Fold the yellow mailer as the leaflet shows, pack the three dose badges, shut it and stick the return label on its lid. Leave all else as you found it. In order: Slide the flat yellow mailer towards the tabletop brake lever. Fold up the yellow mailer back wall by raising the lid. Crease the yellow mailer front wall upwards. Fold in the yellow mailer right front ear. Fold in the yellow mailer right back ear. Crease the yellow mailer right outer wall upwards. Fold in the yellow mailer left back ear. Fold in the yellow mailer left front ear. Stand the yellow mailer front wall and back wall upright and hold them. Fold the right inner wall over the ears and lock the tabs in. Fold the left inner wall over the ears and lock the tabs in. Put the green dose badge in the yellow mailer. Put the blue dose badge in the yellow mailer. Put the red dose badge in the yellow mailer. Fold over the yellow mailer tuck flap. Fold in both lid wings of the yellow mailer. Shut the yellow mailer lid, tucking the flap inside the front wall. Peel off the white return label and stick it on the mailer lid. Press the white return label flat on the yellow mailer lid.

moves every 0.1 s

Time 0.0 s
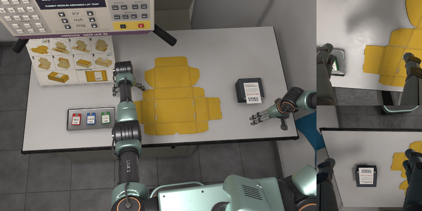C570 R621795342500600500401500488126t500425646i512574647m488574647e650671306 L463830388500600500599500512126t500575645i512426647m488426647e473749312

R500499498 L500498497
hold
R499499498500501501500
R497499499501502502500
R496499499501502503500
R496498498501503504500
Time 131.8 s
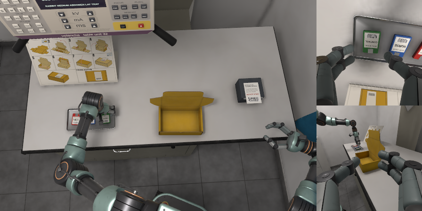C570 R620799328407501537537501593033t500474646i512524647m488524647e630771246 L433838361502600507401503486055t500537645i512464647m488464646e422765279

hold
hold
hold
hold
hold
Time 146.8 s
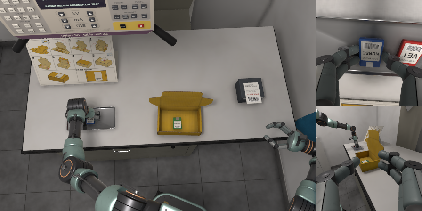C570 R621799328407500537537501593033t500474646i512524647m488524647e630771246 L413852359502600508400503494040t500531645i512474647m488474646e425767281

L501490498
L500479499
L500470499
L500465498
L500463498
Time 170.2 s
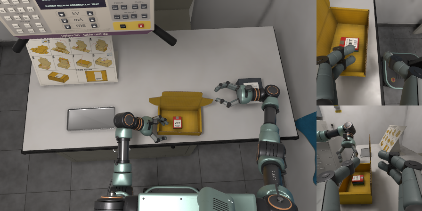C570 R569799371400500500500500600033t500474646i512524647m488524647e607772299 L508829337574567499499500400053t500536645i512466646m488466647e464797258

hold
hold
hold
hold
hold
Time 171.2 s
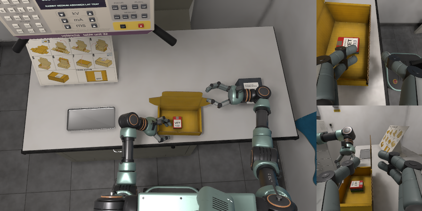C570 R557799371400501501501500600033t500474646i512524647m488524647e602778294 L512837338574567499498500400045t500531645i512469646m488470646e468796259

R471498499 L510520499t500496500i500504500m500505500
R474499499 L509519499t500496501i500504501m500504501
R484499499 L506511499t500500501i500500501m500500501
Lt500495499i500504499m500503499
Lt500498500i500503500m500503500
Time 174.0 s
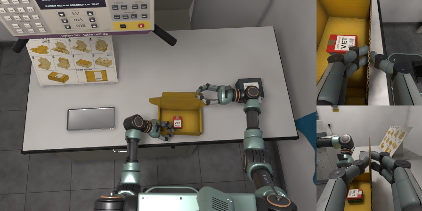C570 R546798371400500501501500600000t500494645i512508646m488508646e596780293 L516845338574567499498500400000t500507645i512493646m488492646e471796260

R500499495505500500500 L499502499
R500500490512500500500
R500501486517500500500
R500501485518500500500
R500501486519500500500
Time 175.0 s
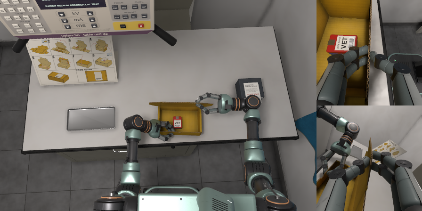C570 R546800361400500502502443582000t500494645i512511647m488506646e598787282 L516845338574567499498501400000t500507645i512493646m488493646e471796260

R500505497519500499500
R500506500518500499500i500478489m500486493
R500507502519500499500
R500508503519500499500
R500509503518500499500
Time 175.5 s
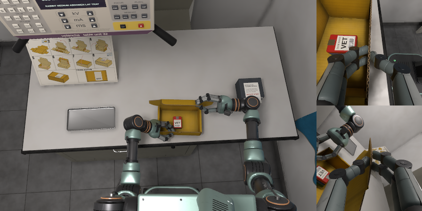C570 R546802361400499502502418557000t500495645i512510647m488507646e597787282 L516845338574567499498501400000t500507645i512493646m488492646e471796260

R500509503518500499500
R500509505519500499500
R500511509518500499500
R500512511518500499500
R500512510518500498500t500520488m500482491
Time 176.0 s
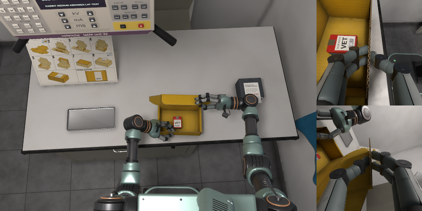C570 R546807365400499501501403525000t500495645i512509646m488509647e596784288 L516845338574567499498501400000t500507645i512493646m488493646e471796260

R500511508518500498500
R500511506518500499500
R500511504518500499500t500520489i500481491m500480491
R500510504518500499500
R500508503514500499500
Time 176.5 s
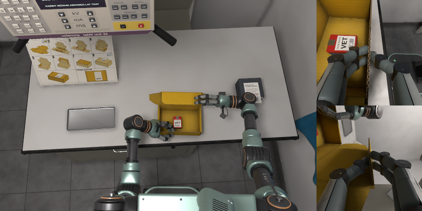C570 R546811368400499501501400490000t500495645i512508646m488510647e595778296 L516845338574567499498501400000t500507645i512493646m488493646e471796260

R500505501506500499500
R500500498497500499500
R500495496488500499500
R500493494483500500500
R500491494481500500500
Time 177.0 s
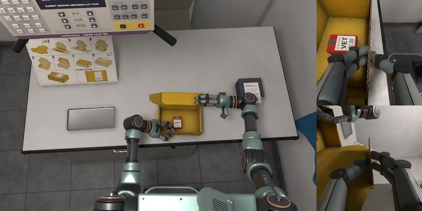C570 R546810367400500501501400504000t500495645i512509646m488510647e596780293 L516845338574567499498501400000t500507645i512493646m488493646e471796260

R500490494481500500500
R500490494481500500500
R499491494481500500500
R499492495482500500500
R500492495483500500500
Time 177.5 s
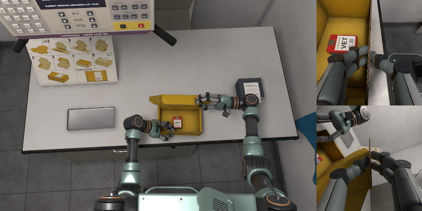C570 R546805364400500502500407537000t500495645i512509647m488509647e597784287 L516845338574567499498500400000t500507645i512493646m488493646e471796260

R500492495482500500500
R499493496487500501500
R499496497494500501500
hold
hold
hold
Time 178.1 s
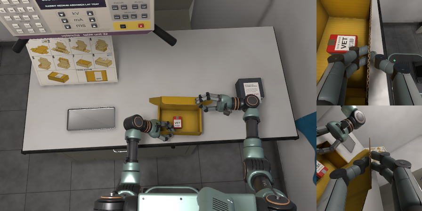C570 R546803363400500502501414552000t500494646i512509647m488509647e597786284 L516845339574567499498500400000t500507645i512492646m488492646e471796260

Rt500511495i500490496m500491496 Lt500489495i500508496m500509496
Rt500501500i500499500m500499500 Lt500501500i500501500m500501500
Rt500499500i500501500m500501500 Lt500502500i500499500m500499500
Rt500498500i500503500m500503500 Lt500502500i500497500m500497500
Rt500497499i500503499m500504499 Lt500503500i500496500m500496500
Rt500490499i500507499m500508499 Lt500508500i500492500m500492500
Rt500482500i500515500m500515500 Lt500517500i500484500m500484500
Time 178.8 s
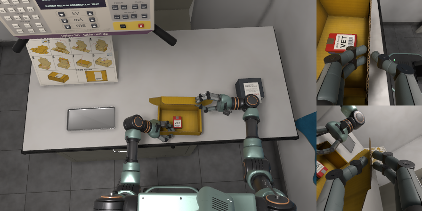C570 R546803363400500502501414551012t500486645i512515646m488515646e597786284 L516846338574567499498500400011t500514645i512486646m488486646e471796260

R500499499t500484500 Li500487500
Ri500509500 Lm500491500
Ri500503500 Lt500504500i500496500
hold
Rt500499500
R507499498 L497493499
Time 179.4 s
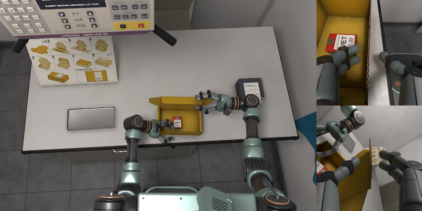C570 R546803363400500502501414551036t500473645i512526647m488526647e597786285 L516845338574567499498500400036t500527645i512474646m488474646e471796260

R520499498 L493481499
R529499499498500499500 L487473500
R532499500493501497500 L482470501
R527500501489503495500 L474472504
R518500502486504493500 L465475508
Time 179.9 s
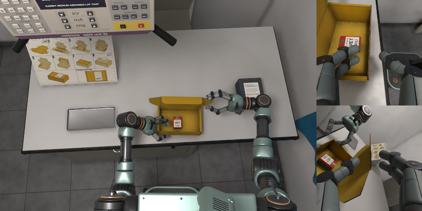C570 R560804364400504504499419559036t500473645i512526647m488526647e605784284 L508833339574567499498500400036t500527645i512474646m488474646e464796260

R513500503484504492500 L457477510
R511500503484504492500 L454478511
R511500503484505493500 L457479513500500499500
R512500503484505493500 L460478516500500498500
R512501503484504493500 L467478524500500496500
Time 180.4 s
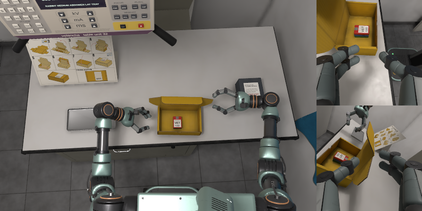C570 R567805366402520508495442581036t500473645i512526647m488526647e610783283 L485821347575566499498500400036t500527645i512474646m488474646e443791268

R511500504484504493500 L478478534500500493500
R511500504484504492500 L486478541500500490500
R512500504484504492500 L490479542500500490500
R512500503484505492500 L499485537500500491500
R511501502484504493500 L516498526500500494500
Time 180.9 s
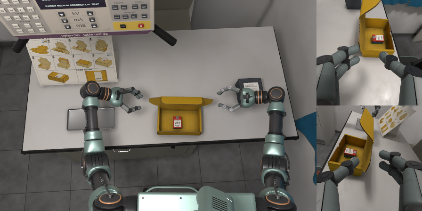C570 R574806369407537507496470595036t500473645i512526647m488526647e613780286 L478810368585553498498500400036t500527645i512474646m488474646e441779290

R511500502484504493500 L520504515500499497500
R510500503485504493500 L511502505
R501505503486504493500
R486512502489503494500 L499499498501500500500
R481513501493502496500
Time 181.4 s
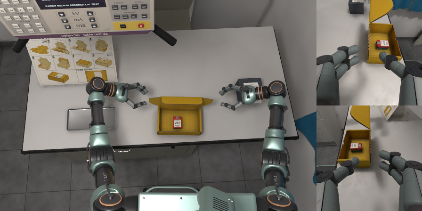C570 R575809370413549502501497600036t500473645i512526647m488526647e611777291 L483811372586550499498500400036t500527645i512474646m488474646e445777294

R489506500
L500499499
R501499498500500500500
hold
hold
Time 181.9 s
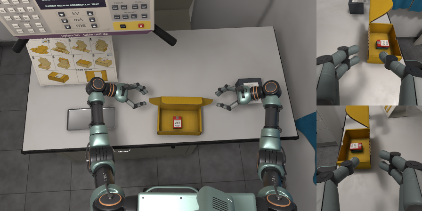C570 R572811371413550501501500600036t500473645i512526647m488526647e609778291 L483811372586550499498500400036t500527645i512474646m488474646e445777294

R493502499 L506503499
R487506499501500500500 L512506499
R485508499 L515507499501500500500
R485507499 L515507499
R485507498501500499500 L515508498
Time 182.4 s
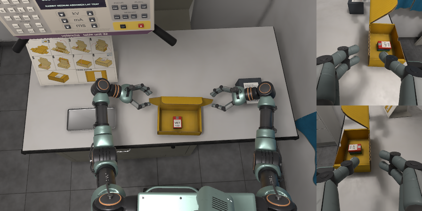C570 R566815371413550502501499600036t500473645i512526647m488526647e605780291 L489814372586550499498501400036t500527645i512474646m488474646e449779294

R486506498 L514507498501500500500
R491504499 L508504498
L502501499
hold
hold
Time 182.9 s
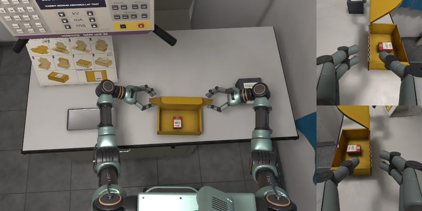C570 R563817371414551502501499600036t500473645i512526647m488526647e602781291 L493817372586550500498502400036t500527645i512474646m488474646e451780293

hold
hold
L500498498
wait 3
Rt500505500i500495500m500495500 Lt500496500i500504500m500505500
hold
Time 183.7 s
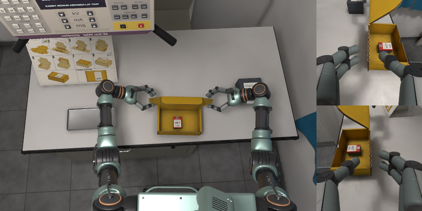C570 R563817371414551502501499600032t500475645i512524647m488524647e602781291 L493817372586550500498502400032t500525645i512475646m488476646e451780293

Rt500505500i500495500m500495500 Lt500496500i500504500
Rt500505500i500495500m500495500 Lt500496500i500504500m500504500
Rt500505500i500495500m500495500 Lt500496500i500504500m500504500
Rt500505500i500495500m500495500 Lt500496500i500504500m500504500
Rt500505500i500495500m500495500 Lt500496500i500504500m500504500
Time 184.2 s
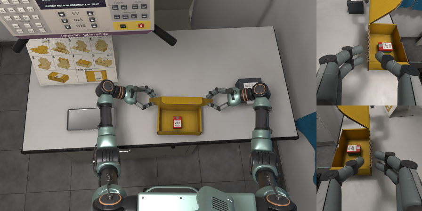C570 R563817371414551502501499600017t500483645i512517647m488517647e602781291 L493817372586550500498502400020t500519645i512481646m488482646e451780293

Rt500505500i500495500m500495500 Lt500496500i500504500m500504500
Rt500505500i500495500m500495500 Lt500496500i500504500m500504500
Rt500505500i500494500m500495500 Lt500496500i500504500m500504500
Rt500505500i500494500m500494500 Lt500496500i500504500m500505500
Rt500505500i500494500m500494500 Lt500496500i500504500m500505500
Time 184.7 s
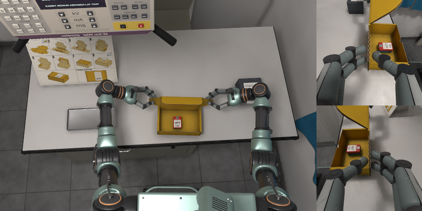C570 R563817371414551502501499600002t500490645i512509647m488509647e602781291 L493817372586550500498502400008t500513645i512487646m488488646e451780293

Rt500505500i500494500m500494500 Lt500496500i500504500m500505500
Rt500503498i500496498m500497498 Lt500496500i500504500m500505500
Rt500512494i500490495m500491495 Lt500496500i500504500m500505500
Rt500520488i500484491m500485492 Lt500496500i500504500m500501500
Rt500522487i500483491m500484492 Lt500501500i500504500
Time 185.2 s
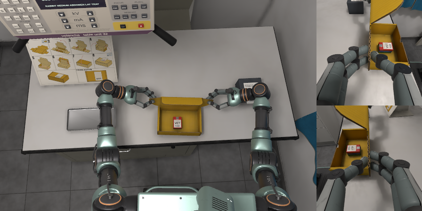C570 R562817371414551502501499600000t500492645i512507646m488507646e602781291 L493817372586550500498502400001t500509646i512492647m488492647e451780293

Rm500484492 Lt500496498i500502499m500504498
Rt500521488 Lt500488494i500508496m500512495
Lt500479489i500514493m500517492
R500499497501504500500 L500499498501497500500t500478487i500516492m500518491
R499499495502510500500 L499499496502491500500
R499498493503514500500 L499499493503487500500t500479488m500518491
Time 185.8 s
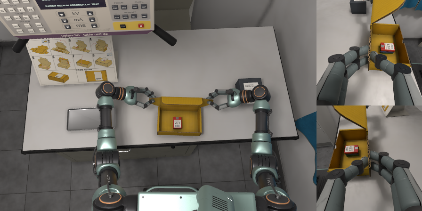C570 R562817370414551509509497600000t500493644i512507646m488507646e603784286 L493817372586550506505503400000t500507644i512493646m488493646e450783289

R499499493504515500500 L500499492503486500500
R498499494503515500500 L500499493502486500500
R498499494502515500500 L500499494502485500500
R498499494502515501500 L501499494502485500500
R497499493501516501500 L502499493501485499500
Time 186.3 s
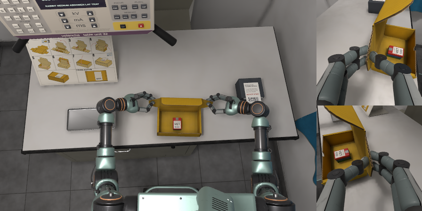C570 R562817368421550535536492593000t500493644i512507646m488507646e605792268 L493817369581550531531508405000t500507644i512493646m488493647e448791271

R496499492500516501500 L502499492500485499500
R495499492500516501500t500519489i500483491m500482491 L502499492500485499500
R494499492499515501500 L503499493499485499500t500481490i500516492m500520490
R493499493497514502500 L505499493498486498500
R492500493496514504500 L506499493498486497500
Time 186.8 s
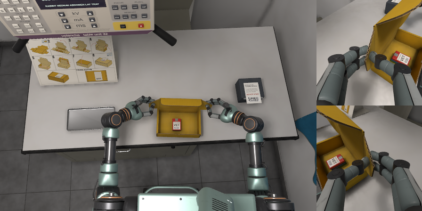C570 R560817365433550555561495579000t500494644i512507646m488508647e600796253 L493817366570550552556506418000t500506644i512493646m488492647e451795257

R491500493496514505500 L507500492497486496500
R490499493495514506500 L508499492496487495500
R489499493495513508500 L508499493495488494500
R488500494496512509500 L508500494495488493500
R488500495496512509500 L509500494495488493500
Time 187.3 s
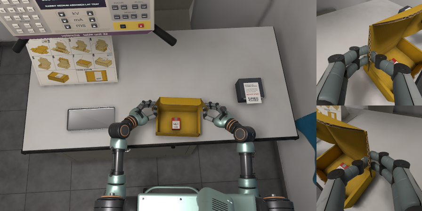C570 R556817362444548567579509560000t500493644i512507646m488508646e590798243 L495817363559548564575494435000t500507645i512493646m488493646e459797246

R488500496497512509500 L510500494496489492500
R488501497498511510500 L510501495497489491500
R488501496500510510500 L510501496498489491500
R488502494502509510500 L511500497498489490500t500479487m500518491
R490505489506505508500 L511502495501491490500
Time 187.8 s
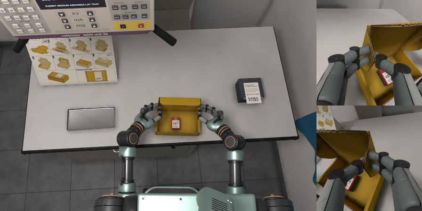C570 R551817360452540578588524542000t500491645i512506646m488508646e577797235 L499817361551543574586479454000t500509646i512493646m488493646e470797238

R493508484511500506500 L510504491505494492500
R495511481514498504500 L508506486508498493500
R496515481514497503500 L507509483511501495500
R496517482514497501500 L505512482513503496500
R496520485513498499500 L505513483513504497500
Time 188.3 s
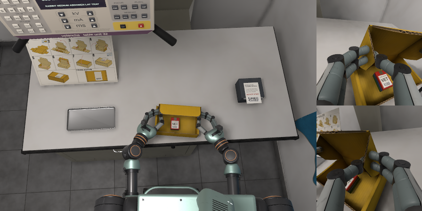C570 R551821351452517586587516546000t500491645i512507646m488509646e578795223 L501820354548525584587480456000t500509646i512493645m488491647e473795226

R496523486513498498500 L504516485512503499500
R497525487513497498500t500523487 L504517486512503501500t500478487i500515493m500522490
R498527489513498497500 L504518488512503501500
R499527492513499497500 L503518490512502502500
R500523494509499497500 L502519493513501503500
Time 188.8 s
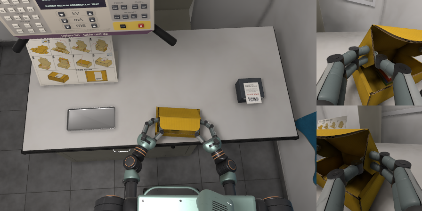C570 R551830345453496588588500547000t500491645i512508646m488508646e579795224 L500828346548505587587494452000t500509645i512493645m488491647e472794222

R500515498503499498500 L502519495513501503500
L501515496511501502500
R499505500499498499500 L501507499
hold
hold
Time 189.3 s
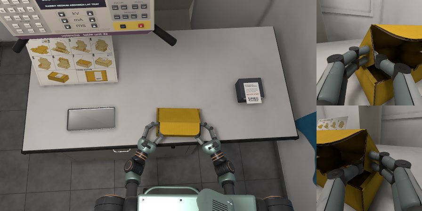C570 R551833344453493588588496547000t500491645i512507645m488508646e579795225 L500833345548493587588503452000t500509645i512493645m488492647e471795226

R499502501499498499500t500521489i500485494m500484493 L501503500499502501500t500480489i500512495m500518491
R500502501499497498500t500516492i500489496m500488495 L501503500499502502500t500485492i500508497m500515493
R500502501499497498500t500513494i500491498m500490496 L500503500499502502500t500488494i500506499m500512495
R500502501499497498500t500510495i500493498m500492497 L500503500499503502500t500490495i500504500m500510496
Rt500509496i500495499m500494498 Lt500492496i500502500m500509497
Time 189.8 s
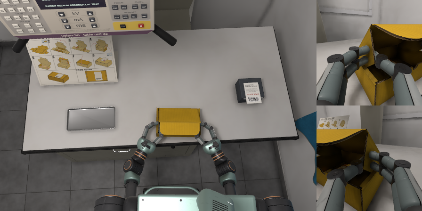C570 R551833344451494587587495548001t500490646i512507646m488508646e580795225 L500833344550494587587505450000t500510646i512493645m488492647e470795226

Rt500508496i500496499m500495498 Li500501500m500508497
Rt500508497i500497500m500496499 Lt500493497m500507497
Rt500507497 Li500500501
Rt500505498i500498500m500497499 Lt500494497i500499501m500506497
R499501500t500502499i500499500m500499499 Lt500494498m500506498
R499501499t500499500i500501500m500501500
Rt500498500i500502500m500502500 Lt500495498
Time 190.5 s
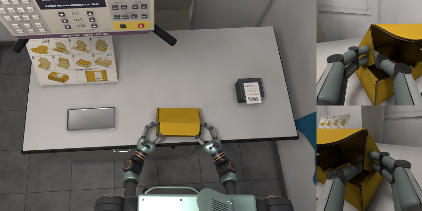C570 R551834344450495587587495549004t500488646i512508646m488510647e581795225 L500833344550495586586505450002t500510646i512492646m488491647e470796226

R500500497t500497500i500503500m500503500
R500500491t500496500i500504500m500504500 Lm500506498
R501500484t500489499i500513500m500512499
R503499480t500483499i500520500m500519499
R506499480t500477499i500523501m500524500
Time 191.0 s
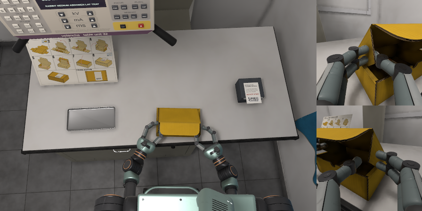C570 R552834337450495586587494550033t500474646i512524646m488524646e581794220 L500833345551495586586505450002t500511646i512491646m488491647e470796226

R514500482t500475500i500527501m500527501
R523499485t500473500i500529500m500528500
R528499489t500475500i500527500m500526500
R530500493t500482499i500518499
R530500495m500509499
